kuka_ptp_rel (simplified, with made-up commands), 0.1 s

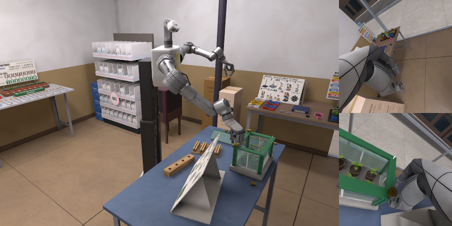R joints 44 83 -84 114 25 -59 114, 560 -496 189, 0 0 -100, 77 -64 0, 17, tips 15 27 134, 16 74 135, 7 47 80, -11 44 71. L joints 5 94 -14 133 52 -62 67, 522 457 385, 0 0 -100, -98 -19 0, 18, tips 16 -34 134, 26 -68 135, 7 -68 135, -11 -44 71. Torso joints 901. Base. Camera 441 -1721 851, -21 91 -37, 98 21 -2

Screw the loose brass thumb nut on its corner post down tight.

R: PTP_REL {A1 -0.11, A2 -0.04, A3 -0.01, A4 -0.06, A5 -0.12, A6 0.05, A7 0.07}
R: GRIP(12.7)
R: SET_thumb({thumb_x 1.0, thumb_y 1.0, thumb_z 0.0})
R: SET_index({index_x 0.0, index_y -1.0, index_z 0.0})
L: GRIP(17.8)
